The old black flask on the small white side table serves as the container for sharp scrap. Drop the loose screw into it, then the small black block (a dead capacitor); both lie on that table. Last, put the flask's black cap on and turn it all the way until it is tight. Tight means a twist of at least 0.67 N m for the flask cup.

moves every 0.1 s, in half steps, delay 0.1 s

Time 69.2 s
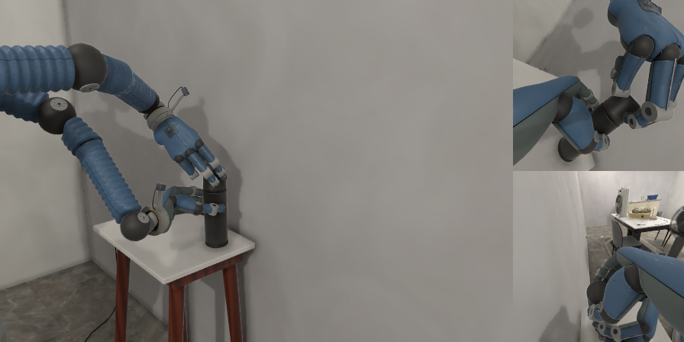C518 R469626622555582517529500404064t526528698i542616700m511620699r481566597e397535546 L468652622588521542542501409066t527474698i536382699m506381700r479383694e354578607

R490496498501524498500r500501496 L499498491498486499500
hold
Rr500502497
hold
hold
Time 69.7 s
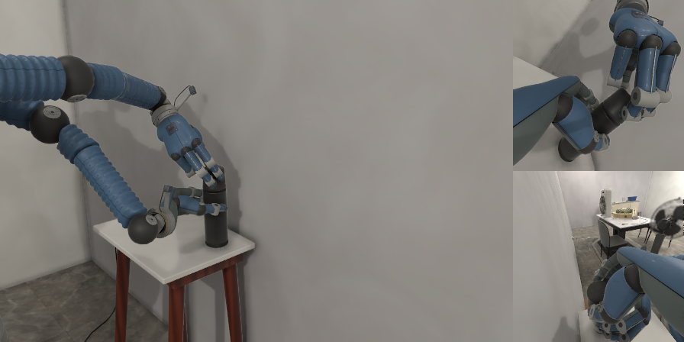C518 R469626622556583509515500401064t526528698i543616700m511620699r481567592e387543555 L468652622584521549550501414066t527473698i536382700m506380700r479383694e353582598

Rt502525496i498488498m499486497 Lt499465493i500521496r501507498
Rt501507499i499496499m500496499 L498498495
Rt500499500i500501500m500501500r500499501
Rt500498500i500502500m500502500
Rt500497500i500503500m500503500
Rt500496500i500504500m500504500r500500501
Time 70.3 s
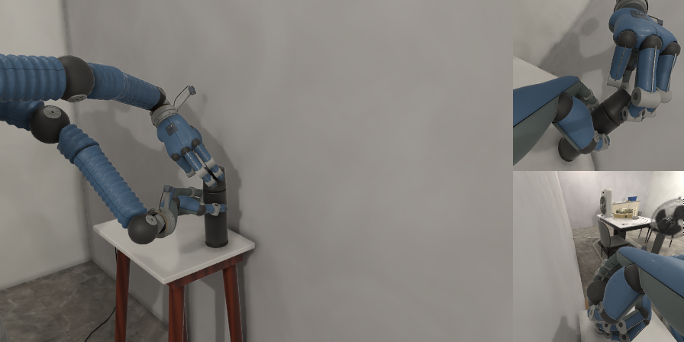C518 R469626622556582509515500401069t526526698i543619700m511623700r481568591e387543555 L468652622584521549550501414066t527473698i537382700m506380700r479383694e353582598

Rt500493500i499511500m500507500r500498507
R496496494t500496500i499511500r500497510
Ri499507500m500502500r500497510
Ri500500499r500499508
R498496495i500498500r500500505 L497498497
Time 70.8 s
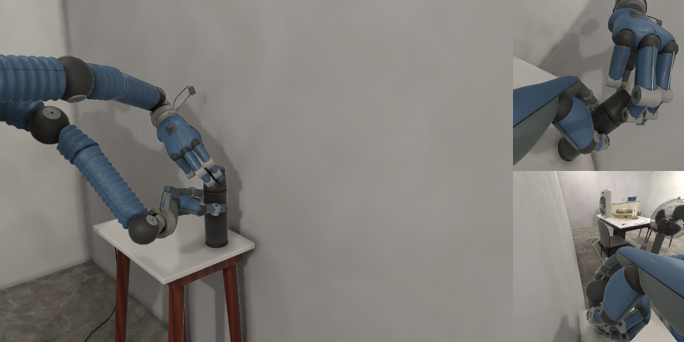C518 R469626622556582508515500401084t526521698i542631700m511630700r481564600e387543555 L469652622584521550551501414066t527473698i537382700m506380700r479383694e353582597

R500496496500492500500r500501504 L497498497498504499500
R498496495500484500500 L496498498498510499500
R499496491500472500500r500500501 L496498500498518499500
R498496488500466500500 L497498503498522499500
R500496489502462501500 L495498507498524499500
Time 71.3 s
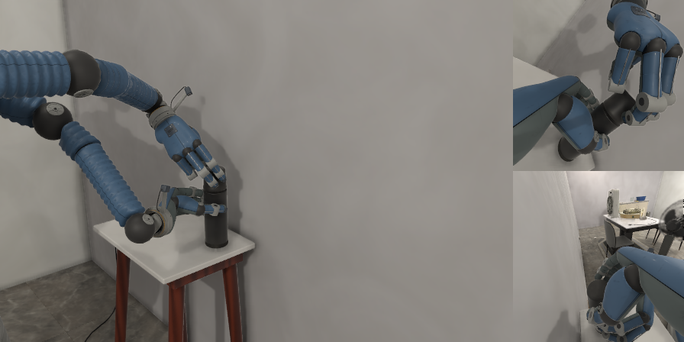C518 R469626622556582514525500403082t526521698i542629700m511629700r481565606e392539551 L468652622587521544545501411066t527473698i537382700m506380700r479383693e354580602

R499496491501462503500 L497498507500524500500
R499496491501462503500 L497498507500524500500
R499496493498464504500 L497498507500524500500
R499496493499468502500 L499498506498522499500
R499496493499476502500 L500498504498518499500
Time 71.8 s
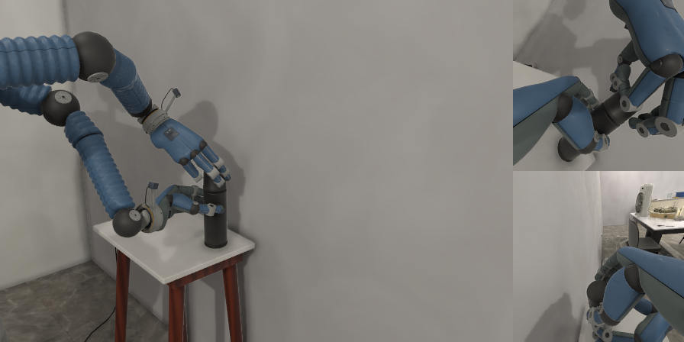C518 R469626622551581529549500413082t526521698i542629700m511629700r481565606e406527536 L468652622593521531531501405066t527474698i537382700m506380700r479383693e355574617

R500496496499486502500 L499498502498512499500
hold
hold
hold
hold
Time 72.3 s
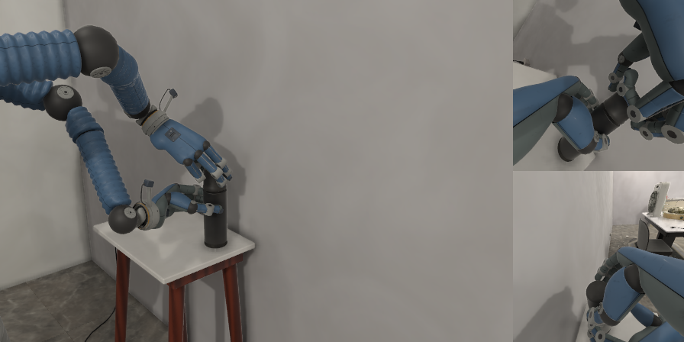C518 R469626621546582534559500419082t526521698i542629700m511629700r481565606e410524531 L468652622595521523523501403066t526474698i537382700m506380700r479383693e354571623

Rt501505500i500495500m500495500
hold
Rt500505500i500495500m500495500
Rt500504500i500495500m500495500
Rt500504500i500494500m500495500
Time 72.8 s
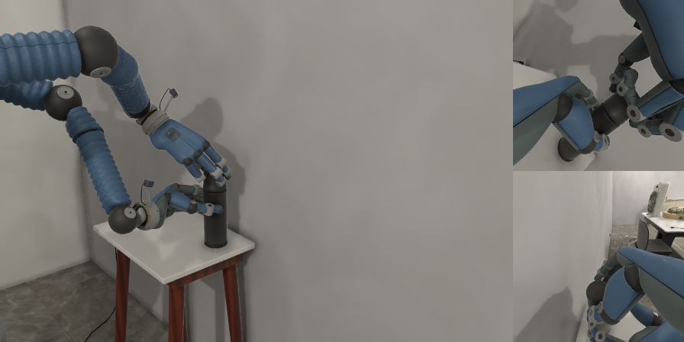C518 R469626621546582534558500419072t526525698i542624700m511624700r481565606e409524531 L468652622595521523523501403066t526474698i537382700m506380700r479383693e354571622

Rt500499500i500494500m500495500
Ri500499500m500500499
Rt501514499i499494499m500494498r500500498
Rt502528496i499489498m500488497r500500495
Rt503537493i498483497m499483496
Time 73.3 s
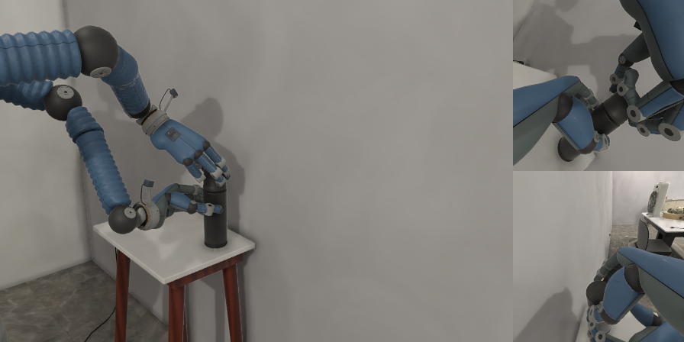C518 R469626621546582534558500419068t527526698i542619700m511621699r481565606e410524531 L468652622595521523523501403066t526474698i537382700m506380700r479383693e354571623

R496496498500502500500r500500495 L501498498498498499500
R497496501500516500500t502536492i498481496m499481495r500500495 L502498496498490499500
R495496502500532500500 L501498494498480499500
R494496504500544500500t504536492r500501496 L501498492500474500500
R492498503498544499500t507534493m499479494r500501496 L501498494500472500500m501513497r500506499
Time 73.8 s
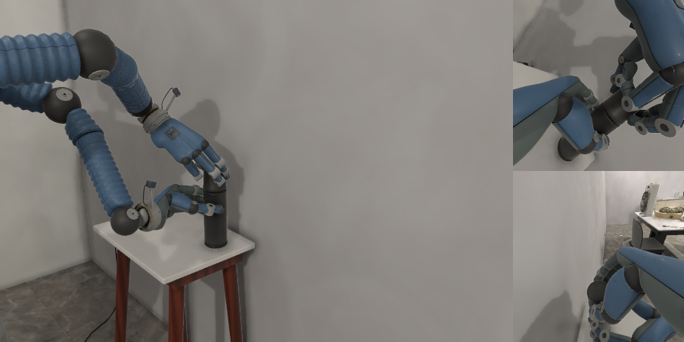C518 R469626622549582529550501414064t521530697i542618700m511622700r481565597e408526534 L468652622594521528529501404066t525473697i537382700m506380700r479382694e355572620

R495500502499534497500 L499498493500478500500
Rt513533493m499477493r500501496 L497498497
hold
Rt517533494m498476493r500502497 Lt503468494r500509498
hold
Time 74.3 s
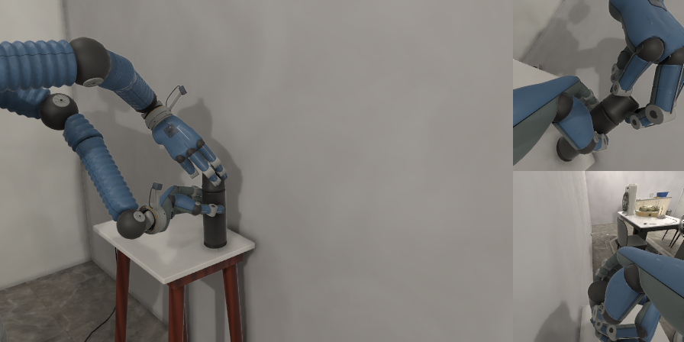C518 R469626622552582523537502407063t517531696i543618700m513623701r481566592e402531541 L469652622591521535536501407064t524471697i537382700m507380701r479381694e355576612

Rt513523497i498487498m498483496
Rt503507499i499496499m500495499r500499501
Rt499499500i500501500m500501500
Rt500498500i500502500m500502500
R497500497t500497500i500504500m500503500 Lt504467494m500513496
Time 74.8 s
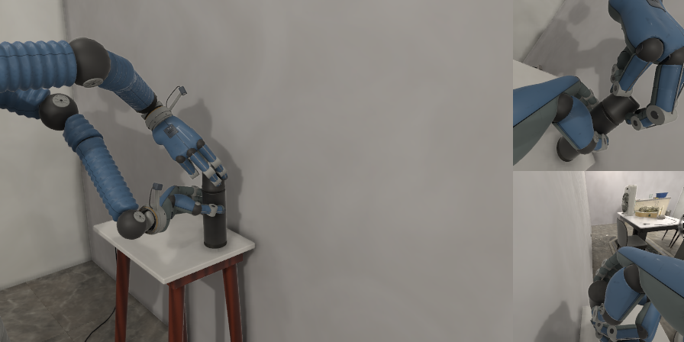C518 R469626622553582522537501407065t517530696i543618700m513624701r481567591e401531542 L469652622591521536536501407064t524472697i537382700m507380700r479382694e355576612

Rt501496500i500506500m500504500r500500501
Rt505489501i499512500m499508499r500498507 L497498497
Rt509488502i499509500m499505499r500499509
Rt508493502r500499509
Rt504499501r500500508
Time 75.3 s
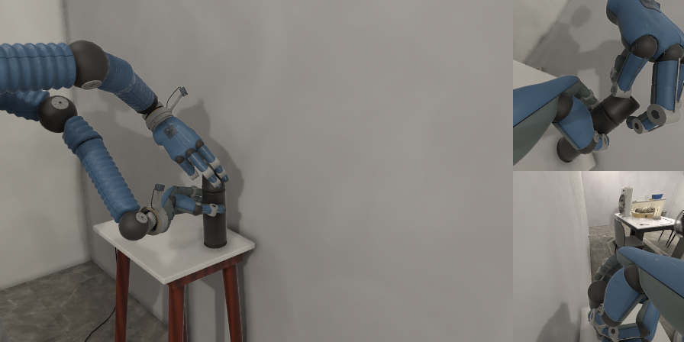C518 R469626622554582520534500406088t523517698i542631700m512632700r481565599e400533543 L468652622590521539539502408064t526473698i537383700m507381700r479383694e354577610

Rt502502500m499499499
hold
Rr500500502
hold
Lt504465493
hold
R496492498 Lt503475496i499514498m500508498r500505499
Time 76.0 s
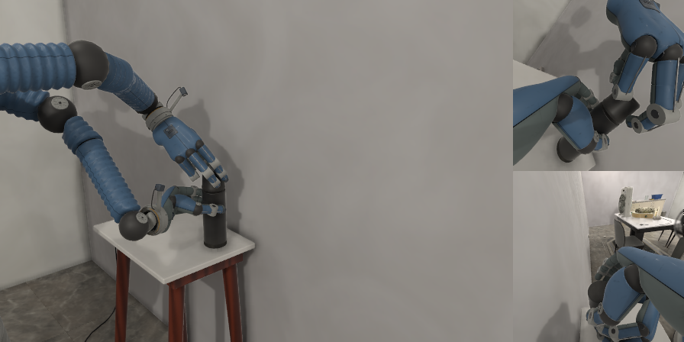C518 R469626622554582520534500406086t526519698i542631700m511631699r481565607e400533544 L468652622590521539539502408064t526473698i537383700m507381700r479383694e354577610

R496472498 Lt500493499i500504499m500502499r500501500
R497450497 Lt500501500i500499500m500499500r500499500
R493424495 Lt500502500i500498500m500498500r500498500
R485410489 Lt500503500i500497500m500497500r500496500
R464402476e517442475 Lt500503500i500495500m500495500r500495500
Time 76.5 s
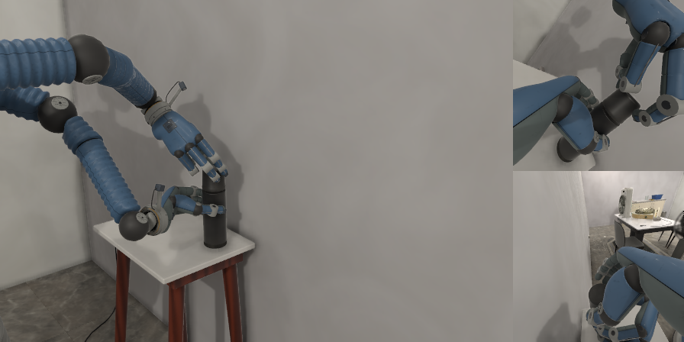C518 R469622622554582520534500406086t526519698i542631700m511631699r481565607e401528542 L468653622590522539539502408068t526475698i537382700m507380700r479382694e354577609

R445398466e523436462 L498494499t500511500i500484500m500487500r500485500
R433400458e518428462 Lt500512500i500482500m500485500r500483500
R433406458e503416473 L494492498t500509500i500488500r499487500
R443422465e493426486 L479490493
R456442475e486442498 L461488485
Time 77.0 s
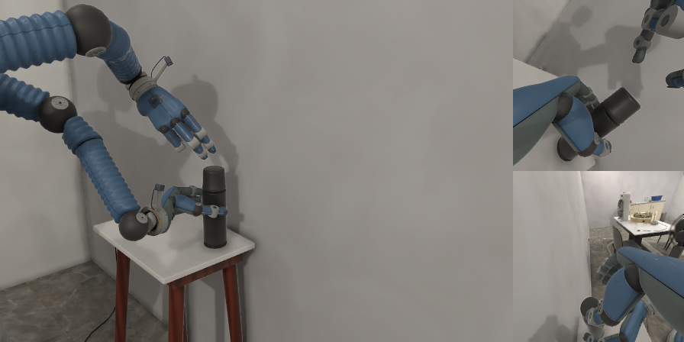C518 R459600615554581521535501406086t526519698i542631700m511631699r481565607e405511534 L468653622590521539539501408098t526487698i537363700m507364700r479363694e354577610

R476468485e487470505 L442484478
R487486495 L434482472
R496496498 L426478469e498492530
L423474465e498496525
L415472460
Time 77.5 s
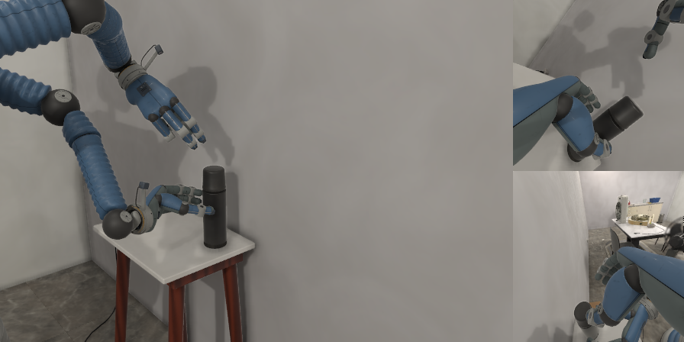C518 R453593612554582520534501406086t526519698i542631700m511631699r481565607e404501532 L457650617590522538539501408100t526488698i537363700m507362700r478362694e355573616

L416468458
L427472462
L445478472
L468488484
hold
